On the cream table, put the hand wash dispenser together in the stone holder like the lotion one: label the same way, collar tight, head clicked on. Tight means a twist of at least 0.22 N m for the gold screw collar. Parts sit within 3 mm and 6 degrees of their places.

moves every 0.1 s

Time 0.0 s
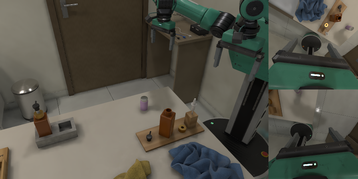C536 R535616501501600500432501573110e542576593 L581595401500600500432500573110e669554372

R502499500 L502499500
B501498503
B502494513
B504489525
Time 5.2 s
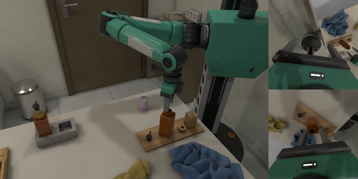C536 R535643415500600500543500590048e473581485 L624594371500600500401500514110e710554404

hold
hold
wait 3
R503498502
R503497502
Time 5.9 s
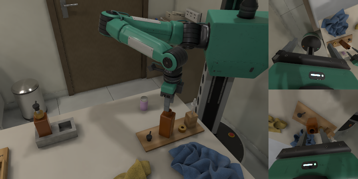C536 R535643415500600500543500590048e473581485 L624594371500600500401500514110e710554404

hold
hold
hold
R501510498
R501519496
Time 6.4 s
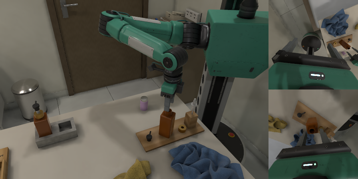C536 R535644415500600500543500590048e473581484 L624594371500600500401500514110e710554404

R501520497
R501516499
R501508501
R501502501
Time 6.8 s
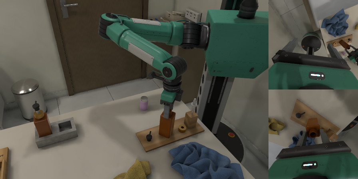C536 R535651414500600501543499590048e473583482 L624595371500600500401500514110e710554404

hold
R501499501499500500475
hold
hold
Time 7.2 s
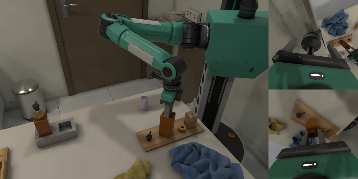C536 R535652414500600500543500590026e473583483 L624594371500600500401500514110e710554404

R501498500500500500494
hold
hold
hold
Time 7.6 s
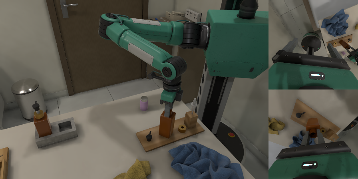C536 R535651414500600500543500590026e473583483 L624594371500600500401500514110e710554404

R500486501
R497472502500499500500e501491505
R485464502500496500500
R471463502500493501500
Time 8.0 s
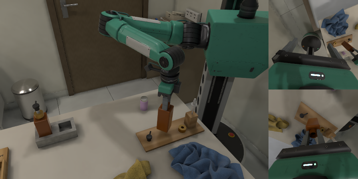C536 R530640414501600500539500592026e473581486 L624594371500600500401500514110e710554404

R455468502500489501500
R444476503500485500500
R438484503501483500500
R435490503501482501500e496515522
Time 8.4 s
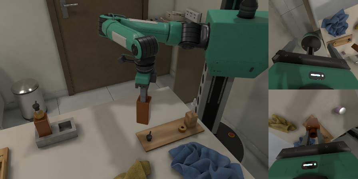C536 R506631414501600500517500598026e469589498 L624594371500600500401500514110e710554404

R435495503500482501500e497513520
R436498503500482501500e498512515
R436500503500482501500e499509510
R435501503500482501500
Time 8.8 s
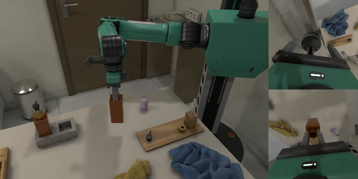C536 R478631415501600500491500600026e468594506 L624594371500600500401500514110e710554404

R434500503500482501500
R435500503500483502500
R435501503500483502500
R436501503500484501500
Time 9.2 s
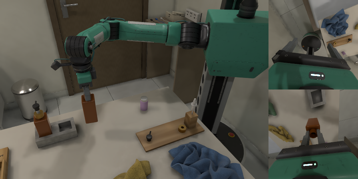C536 R449631415501600500466501594026e468595506 L624594371500600500401500514110e710554404

R440502502500486501500e502488486
R446502502500490502500
R454503502500494502500
R462508502500497501500
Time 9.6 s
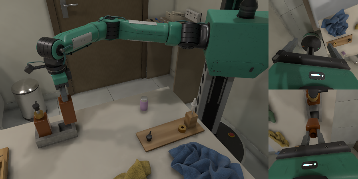C536 R427633416501600499454501589026e469591500 L624594371500600500401500514110e710554404

R474513501
R485516501
R495512500
R500505500
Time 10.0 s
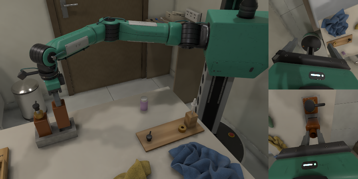C536 R421640416501600499454501589026e469591497 L624594371500600500401500514110e710554404

hold
hold
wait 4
R502499501
R503502501501500500500
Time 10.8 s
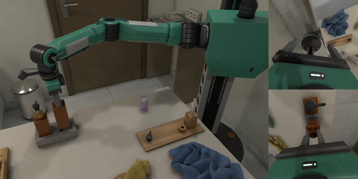C536 R421640415500600499454501589026e469592496 L624594371500600500401500514110e710554404

R503504501
R502504501
R501503501
R501503501
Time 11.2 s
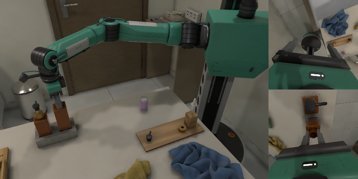C536 R421642415501600500454500589026e469592496 L624594371500600500401500514110e710554404

R501504501
R502504501
R502504501
R501503501
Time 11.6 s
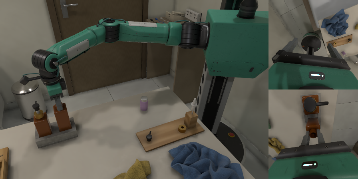C536 R422645415500600500454500589026e469593496 L624594371500600500401500514110e710554404

R501503502
R502504501
R502504501
R501504501
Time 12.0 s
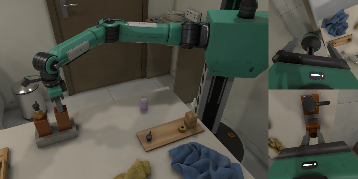C536 R422647415501600500454500589026e469593496 L624594371500600500401500514110e710554404

R501504501
R501504501
R502503501
R502503501
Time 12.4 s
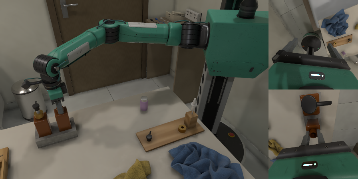C536 R421650415500600500454500589026e469594496 L624594371500600500401500514110e710554404

R502504501
R501504501
R501498501
hold
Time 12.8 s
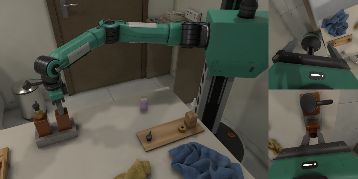C536 R422651415500600500454500589026e469594496 L624594371500600500401500514110e710554404

hold
hold
hold
hold
R501498501500500500514
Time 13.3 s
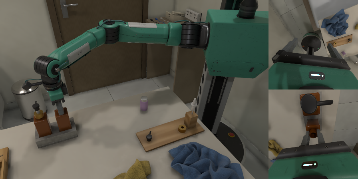C536 R422651415500600500454500589026e469594496 L624594371500600500401500514110e710554404

hold
hold
hold
R502498501
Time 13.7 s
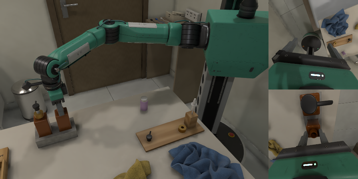C536 R421651415501600500454500589040e469594496 L624594371500600500401500514110e710554404

R502488501
R503475501500500501494
R515468502
R531468503
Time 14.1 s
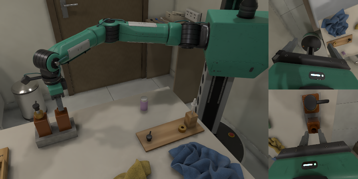C536 R424643415500600500454500589034e469593498 L624594371500600500401500514110e710554404

R547477504
R559487504
R565494504500500499500
R567495504
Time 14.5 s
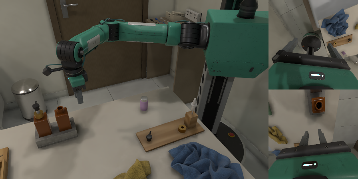C536 R447636417499600500453499589034e468597507 L624594371500600500401500514110e710554404

R567496505
R568496505500500499500
R568496504
R567495504
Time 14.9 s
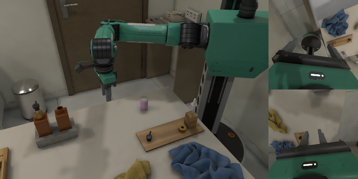C536 R475634419499600500454499589034e468600511 L624594371500600500401500514110e710554404

R567496505500500499500e501491494
R567496505
R568495504
R568496504
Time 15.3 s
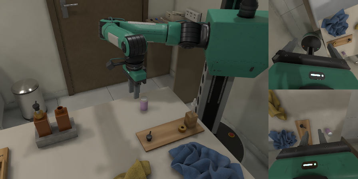C536 R503633422499600500454499589034e468595506 L624594371500600500401500514110e710554403

R568495504e503476474
R567495504
R568495505
R567496505500500498500e511470461
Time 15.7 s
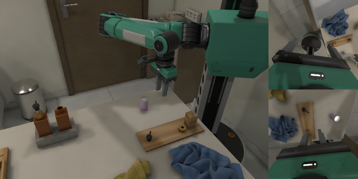C536 R531631424499600501454499589034e471585494 L624594371500600500401500514110e710554404

R564496504e515468459
R559497504e518469458
R552500503e519474460
R544504503e518480465
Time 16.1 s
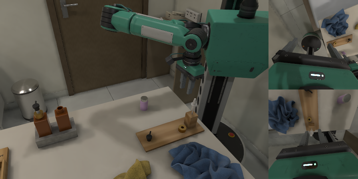C536 R555631426499600500454499589034e478572477 L624594371500600500401500514110e710554404

R532510503500500499500
R521514502
R512512501
R505507501
